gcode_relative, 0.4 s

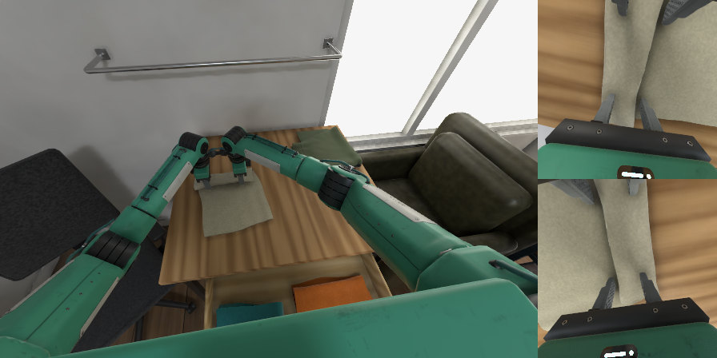R 717 18 831, 10 1 -99, 99 4 10, 46. L 713 150 830, 10 0 -99, -99 -3 -10, 46. Base. Head -9 49. Camera 134 -11 1475, 65 -10 -75, -15 -99 0

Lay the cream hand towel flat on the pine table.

T1 G91 G1 X0.2 Y0.0 Z-7.3
T2 G91 G1 X0.3 Y0.1 Z-6.3 A0.0 B0.0 C0.0 S46.4
